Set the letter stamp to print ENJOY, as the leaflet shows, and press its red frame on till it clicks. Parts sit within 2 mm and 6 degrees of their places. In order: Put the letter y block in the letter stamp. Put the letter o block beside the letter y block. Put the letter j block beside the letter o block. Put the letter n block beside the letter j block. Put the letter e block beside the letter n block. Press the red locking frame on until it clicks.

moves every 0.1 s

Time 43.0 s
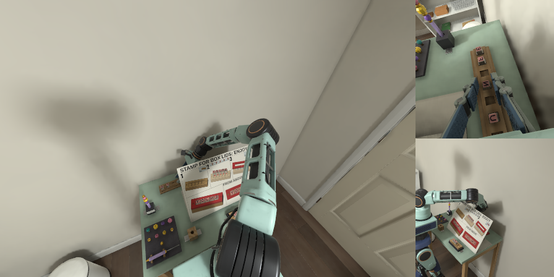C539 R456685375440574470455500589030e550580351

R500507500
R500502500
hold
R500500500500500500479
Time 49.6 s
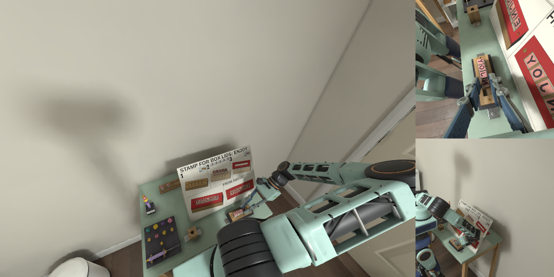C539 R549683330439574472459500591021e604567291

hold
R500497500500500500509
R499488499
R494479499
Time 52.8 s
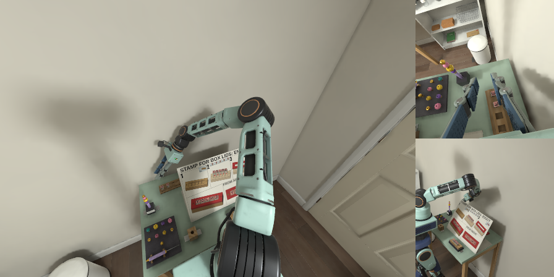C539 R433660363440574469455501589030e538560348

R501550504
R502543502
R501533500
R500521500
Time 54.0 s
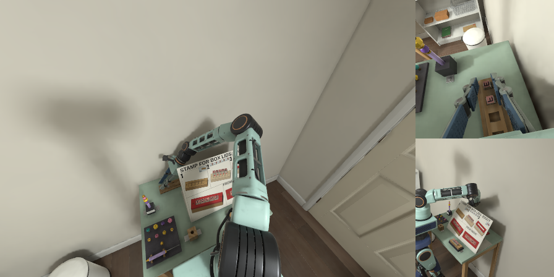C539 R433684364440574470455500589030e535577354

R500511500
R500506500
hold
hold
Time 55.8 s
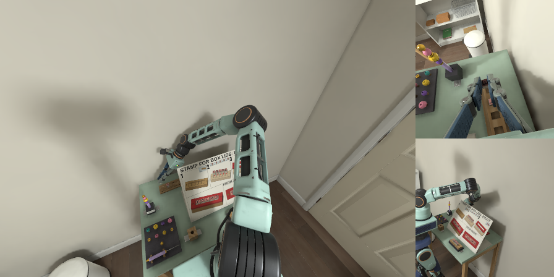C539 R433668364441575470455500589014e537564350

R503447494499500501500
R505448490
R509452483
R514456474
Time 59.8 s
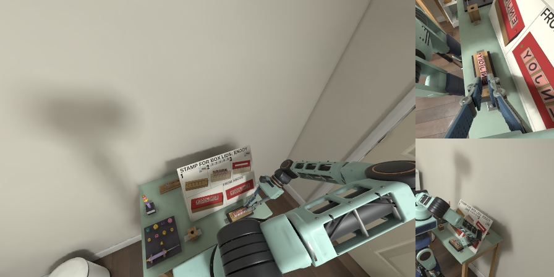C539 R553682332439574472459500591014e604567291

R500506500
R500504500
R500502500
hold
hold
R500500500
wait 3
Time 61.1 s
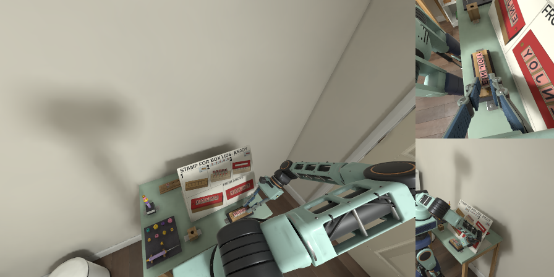C539 R553683332439574472459500591021e604568291

R500497500500500500509
R500489500
R500478501500500499540
R498466504500500499540
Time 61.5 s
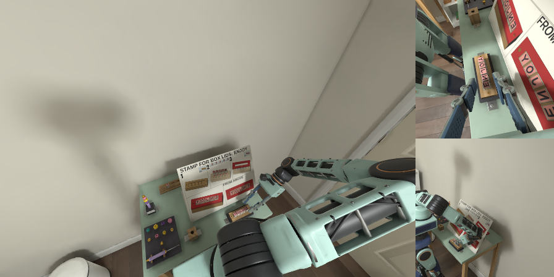C539 R553676332440575473459500591046e603564290

R495458507500500499531
R492452513501500499500
R489450516501500499500
R488450518
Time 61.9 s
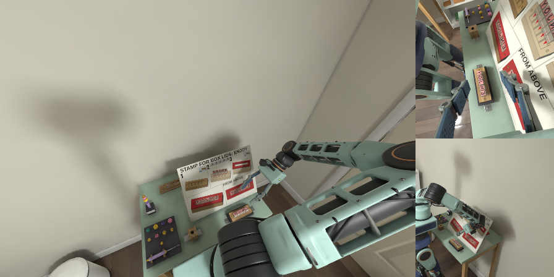C539 R549656338442577474459500591070e597550287

R487451520500500499500
R486453523501500499500
R485455526501500499500
R483457529
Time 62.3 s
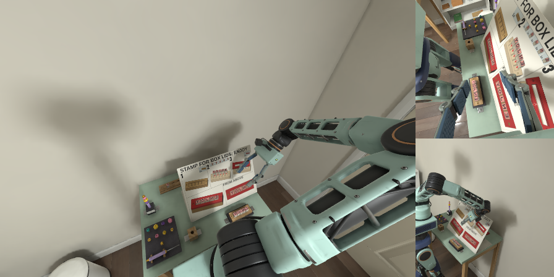C539 R543636348444579474459500591070e590539289

R482460532500500499500
R481462534
R480465535501500499500
R479469538
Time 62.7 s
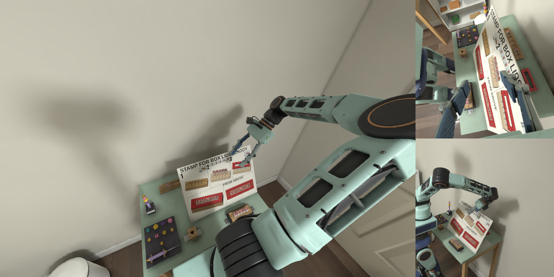C539 R535620362446580475459500591070e582535296

R477474540501500499500
R476481543
R475490545501501499500
R475503545501501498500
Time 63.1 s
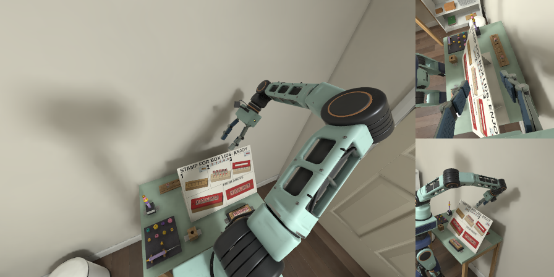C539 R524613381447581476459501591070e576538311

R476515543
R477526540501500499500
R481536533502500498500
R484544525502501498500
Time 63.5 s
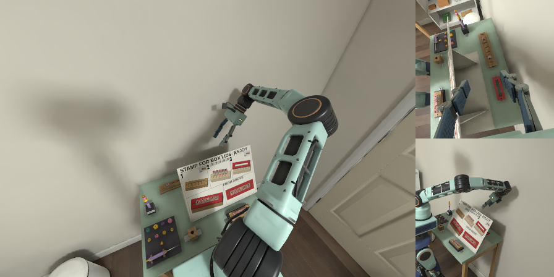C539 R514625397450583476458501591070e569549328

R489549517502501498500e493521519
R493553509502501498500
R495554504502501498500
R496555501
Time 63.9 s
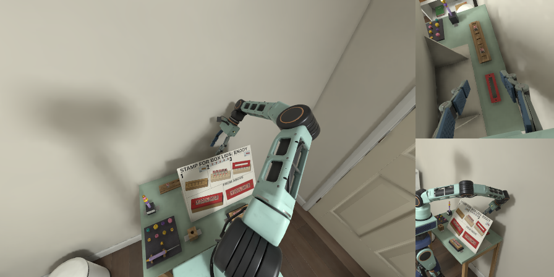C539 R511644401451584477459501591070e567559336

R497555500501500498500
R496555500502500497500
R496552501
R497548502501501498500
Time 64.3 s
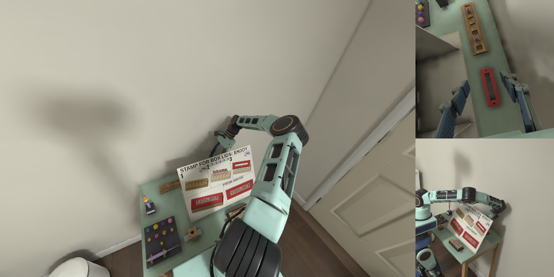C539 R509671401453586479459500591070e566570341

R499541502
R499530501501500499500
R500520500
hold
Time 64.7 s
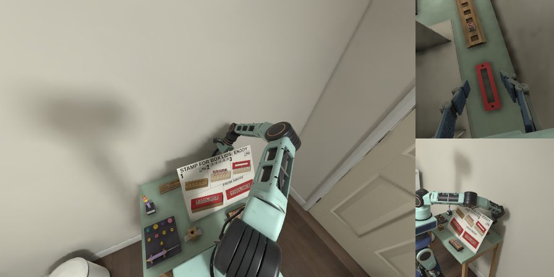C539 R509682401454586479459500591070e565578344

R500502500
hold
hold
R500508500500500500484
R500517499
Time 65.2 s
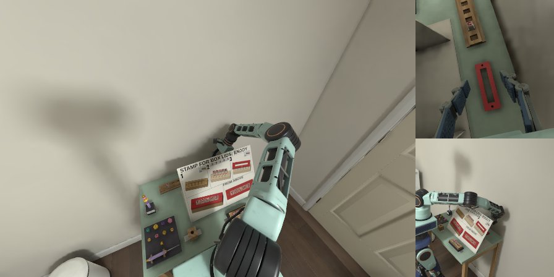C539 R509683401454587479459500591070e565579344

R500521499
R500519500
R500511500
hold
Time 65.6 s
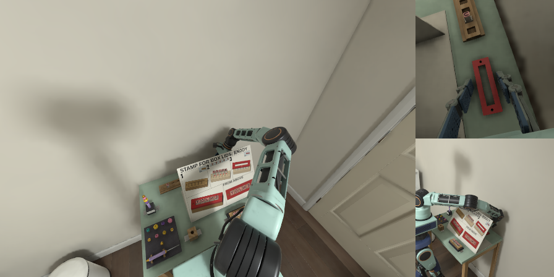C539 R509691401454586479459500591054e565585345

hold
R500500500501500500460
R500500500501500500460
R500500500500500500460
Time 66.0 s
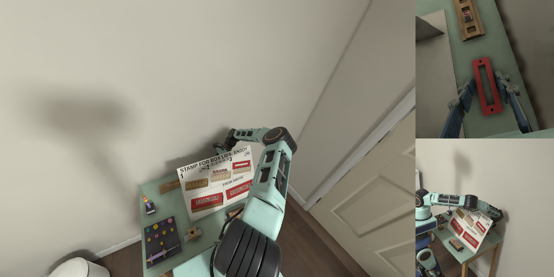C539 R509691401454587480459500591043e565584345

R500500500500500500460
R500500500500500500490
R500500500500500500490
R500500500500500500490
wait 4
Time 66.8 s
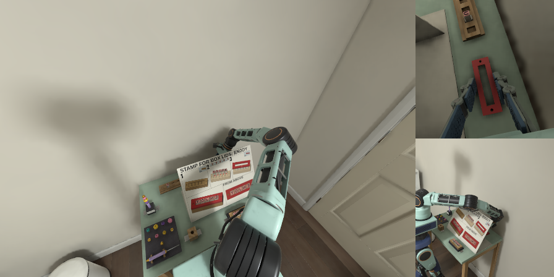C539 R509691401454587480459500591039e565584345

R500490500
R500478500
R500465500e499475497
R500456500
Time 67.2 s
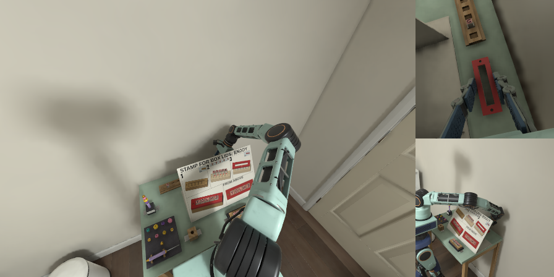C539 R509683401454587480459499591039e565578343

R501450498
R502446497
R502445496
R501444495
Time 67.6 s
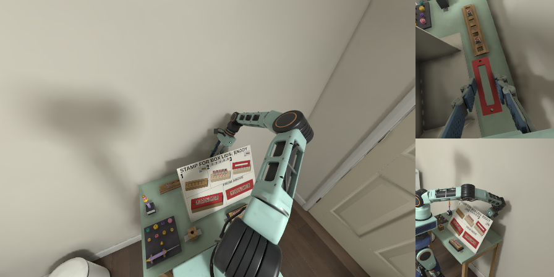C539 R509660400455587481459499591039e567563338

R503445494
R503446493
R504446492
R505446489
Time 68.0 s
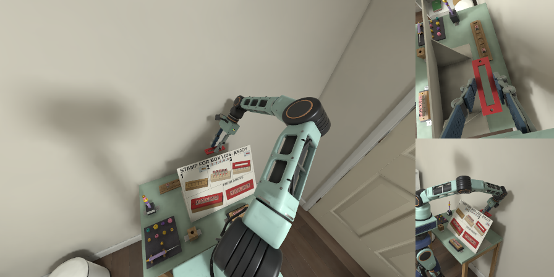C539 R511636397455587480459499591039e567550330

R508448484e499471478
R510451478e500470474
R513457471499499501500e503472469
R516465465
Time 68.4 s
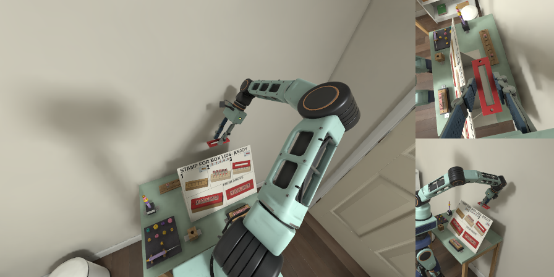C539 R515615388455587480459499591039e568537318

R519478457
R521494453
R521511454
R520525457
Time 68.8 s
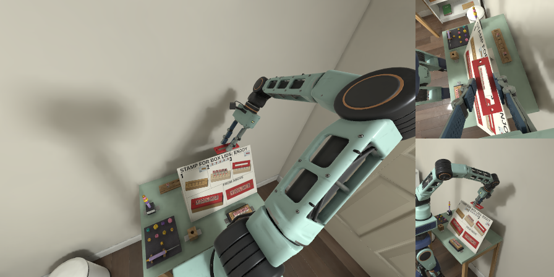C539 R524611368454587480459499591039e571527300

R519534461
R518538464
R516540466500500499500
R515543468
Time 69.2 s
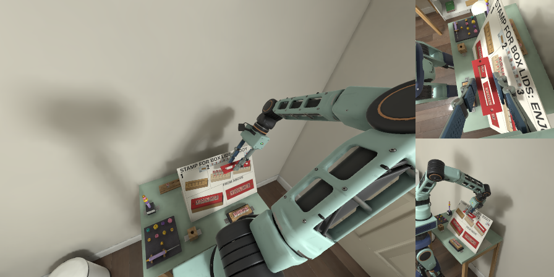C539 R532627352454586480459500591039e577527290

R514545470
R514546472
R513546474
R512548475
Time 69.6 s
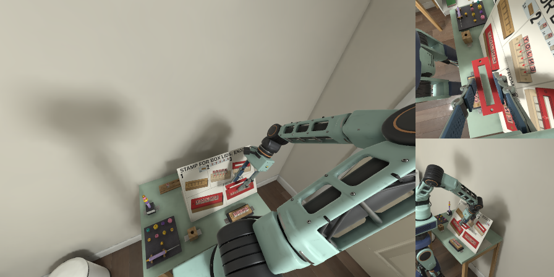C539 R538647340454586480459500591039e584532287

R512549475
R511547477
R510544480
R508540484
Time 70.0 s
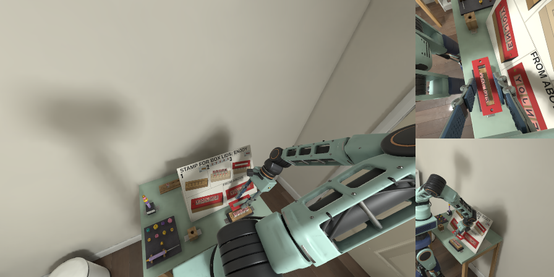C539 R542665331454586480459499591039e592542288

R505533490e512520507
R502523496e511518504
R500512499e506511502
R500503500e501503501
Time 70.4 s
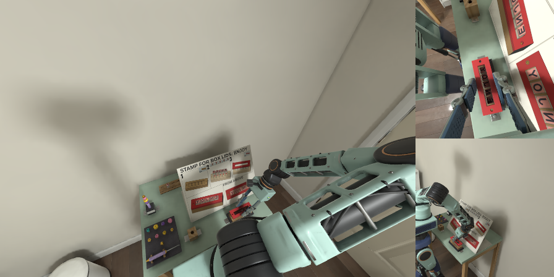C539 R543679327454586480459499591039e597551290

hold
hold
hold
R500502500
R499503500
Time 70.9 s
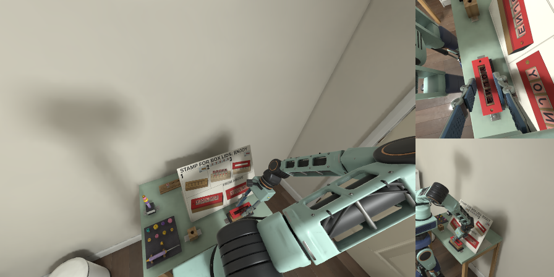C539 R543679327454587480459500591039e597550290

R499505500
R500506499
R501506500
R500505500
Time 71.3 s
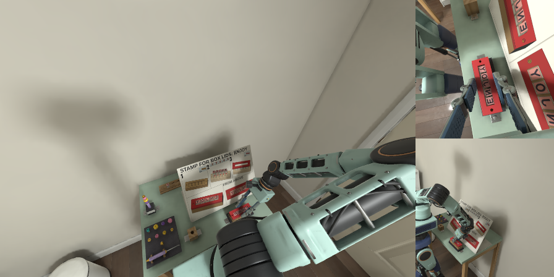C539 R543681327454587480459500591039e597552291

R500505500e502505501
R500505500e504508499
R500505500e504507499
Re502504500
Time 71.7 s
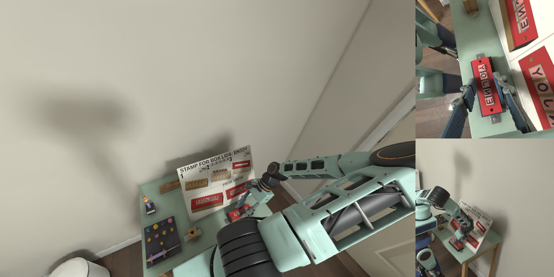C539 R543683327454587480459500591039e599555291

hold
R500500500
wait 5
R500503500
R500506500
R500508500
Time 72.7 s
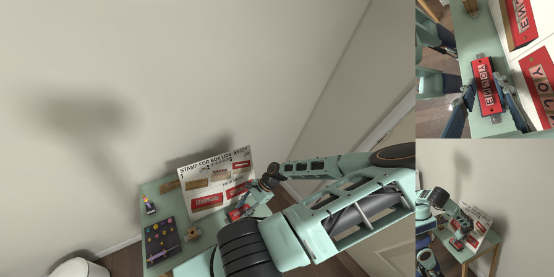C539 R543684328454586480459499591039e599555292

R500510500500500499500
R500510500
R500511500
hold
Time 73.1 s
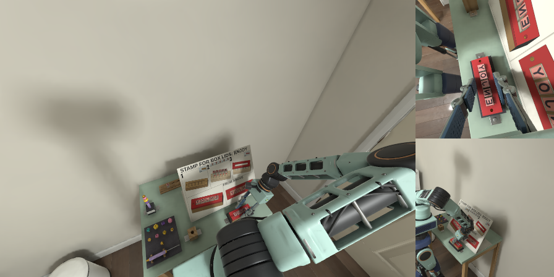C539 R543684328454587479459500591039e599556293

hold
R500504500
R500499500
R500498500
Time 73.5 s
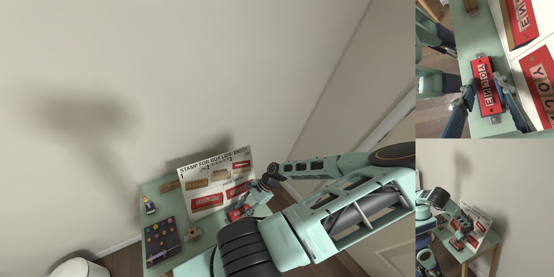C539 R543684327455587480459500591039e599555292

hold
hold
hold
R500500500499500500510
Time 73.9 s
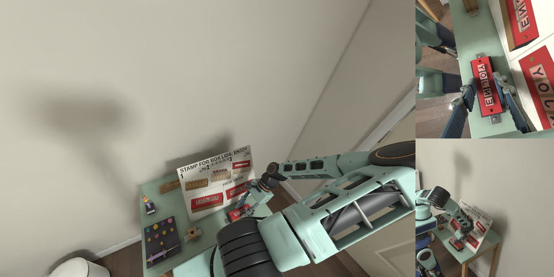C539 R543684327455587480459500591039e598555292

R500500500500500500509
hold
hold
R500498500500500500532
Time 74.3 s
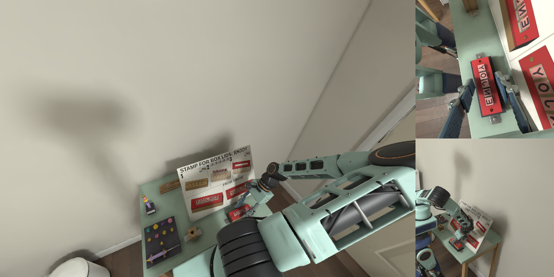C539 R543684327455587480459500591048e598555292

R500492500
R501484500
R505475502
R510469505
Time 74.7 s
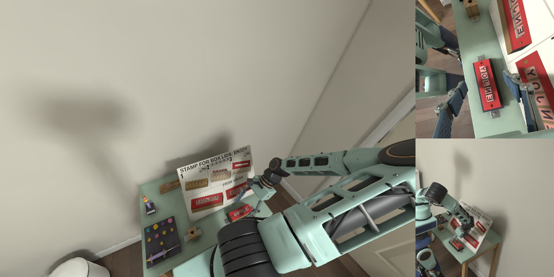C539 R545675328455587480459500591080e597550289

R516468507
R520470509
R519477508
R514484506
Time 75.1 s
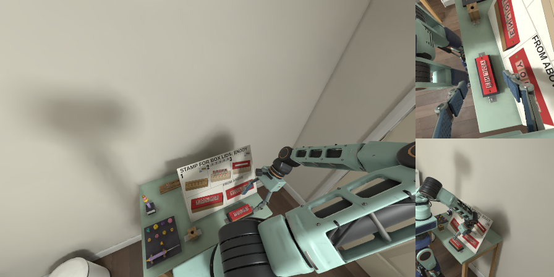C539 R552665331455587480459500591080e595544282

R508491504
hold
hold
hold
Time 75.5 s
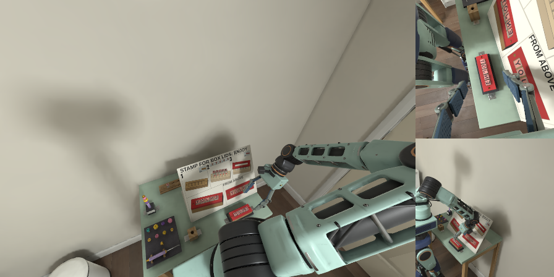C539 R554662332455587480459500591080e594543282

hold
hold
hold
hold
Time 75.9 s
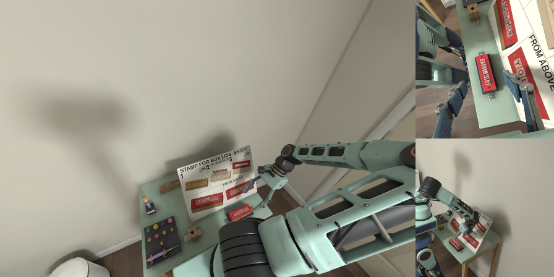C539 R554662332455587480459500591080e594543282

hold
hold
hold
hold
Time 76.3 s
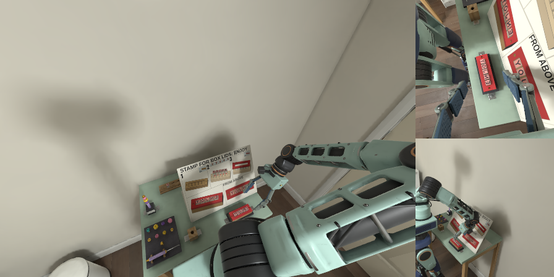C539 R554662332455587480459500591080e594543282

done
